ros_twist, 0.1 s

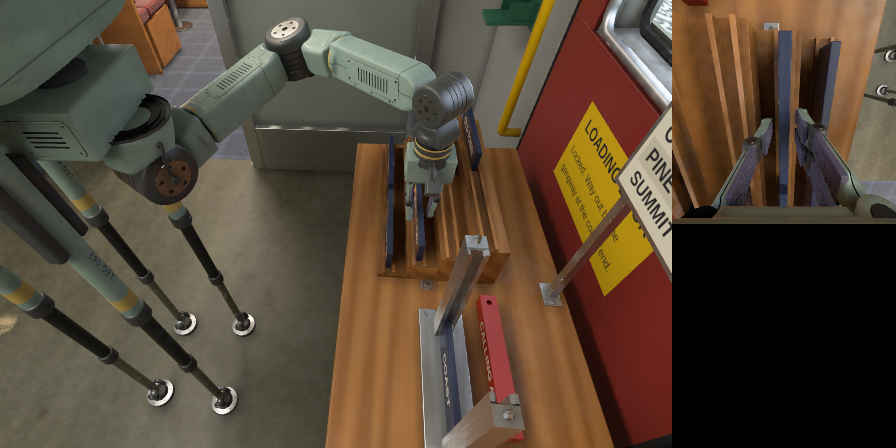R 719 38 93, 0 0 -100, -100 3 0, 28. Base. Camera 607 -476 652, -8 64 -77, 100 7 -4

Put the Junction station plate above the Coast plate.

twist: {linear: {x: 0.001, y: 0.000, z: -0.003}, angular: {x: 0.00, y: 0.00, z: 0.00}}
gripper: {position: 0.000}
cmd_vel: {linear: {x: 0.000, y: 0.000}, angular: {z: 0.00}}
